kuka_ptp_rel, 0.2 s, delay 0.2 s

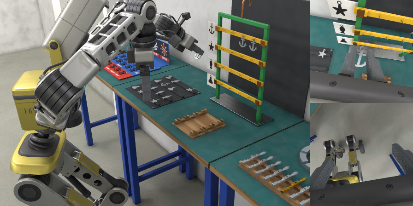R joints 155 52 -115 97 -48 113 -135, 334 -270 1120, 0 0 -100, 0 -100 0, 110. L joints 130 33 -112 101 73 -87 -91, 548 202 1046, 67 36 -65, 44 -90 -3, 19. Torso joints 271. Base. Camera 346 -1161 1530, 1 89 -46, 100 -4 -5

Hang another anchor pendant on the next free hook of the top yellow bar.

R: PTP_REL {A1 -0.02, A2 0.04, A3 -0.02, A4 0.20, A5 -0.01, A6 -0.12, A7 0.10}
L: PTP_REL {A1 -0.88, A2 -6.61, A3 -1.12, A4 -8.51, A5 -5.39, A6 1.44, A7 0.29}
L: GRIP(13.7)
SET_torso({t1 0.9})
